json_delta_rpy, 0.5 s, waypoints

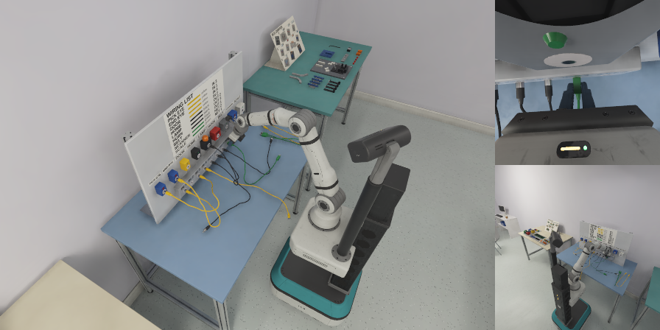R 693 -127 95, 43 0 -90, 0 -100 -1, 14. Base. Camera -20 948 1254, 34 -60 -72, -87 -49 0

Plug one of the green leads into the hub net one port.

{"arm": {"position": {"x": -1.2, "y": 0.4, "z": 0.6}, "rotation": {"roll": 0.0, "pitch": -0.1, "yaw": 0.0}, "grip": 0.24}, "base": {"forward": -0.2, "left": 0.0, "turn_left": 0.0}}
